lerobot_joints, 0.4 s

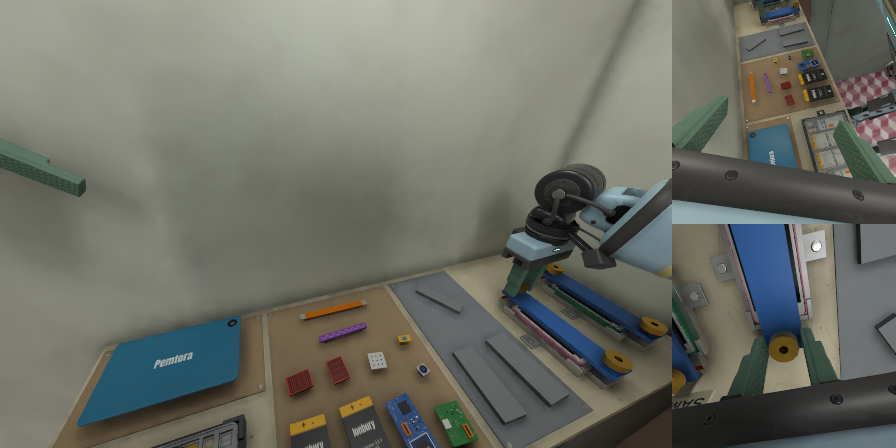R joints 120 61 -79 90 -91 101 -165, 540 -412 47, 0 0 -100, -23 97 0, 35. L joints 106 60 -25 111 -51 90 -40, 404 227 299, 8 -81 -58, -95 12 -29, 110. Torso joints 348. Base. Camera 224 -9 392, 87 -9 -49, -10 -100 0
{"right_j1.pos": 120.3, "right_j2.pos": 61.0, "right_j3.pos": -78.7, "right_j4.pos": 89.7, "right_j5.pos": -90.6, "right_j6.pos": 100.8, "right_j7.pos": -164.5, "right_grip.pos": 31, "left_j1.pos": 106.3, "left_j2.pos": 59.5, "left_j3.pos": -25.2, "left_j4.pos": 111.5, "left_j5.pos": -51.0, "left_j6.pos": 90.3, "left_j7.pos": -39.6, "left_grip.pos": 100, "t1.pos": 348.3, "forward.pos": 0.0, "left.pos": 0.0, "turn_left.pos": 0.0}

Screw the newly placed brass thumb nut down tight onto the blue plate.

{"right_j1.pos": 119.2, "right_j2.pos": 61.0, "right_j3.pos": -77.2, "right_j4.pos": 89.6, "right_j5.pos": -91.1, "right_j6.pos": 101.3, "right_j7.pos": -128.4, "right_grip.pos": 21, "left_j1.pos": 106.3, "left_j2.pos": 59.5, "left_j3.pos": -25.1, "left_j4.pos": 111.5, "left_j5.pos": -51.0, "left_j6.pos": 90.2, "left_j7.pos": -39.6, "left_grip.pos": 100, "t1.pos": 348.4, "forward.pos": 0.0, "left.pos": 0.0, "turn_left.pos": 0.0}
